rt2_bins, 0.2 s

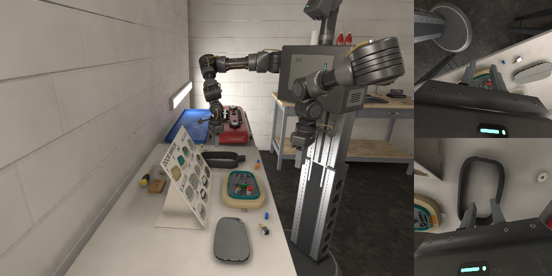R 416 -328 115, 0 0 -100, -20 -98 0, 31. L 368 200 213, 1 0 -100, 95 32 1, 32. Base. Camera 1093 736 625, -47 -81 -35, -86 51 0

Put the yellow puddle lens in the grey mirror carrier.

0 120 85 126 127 129 152 182 128 128 128 128 128 128 180 128 128 128
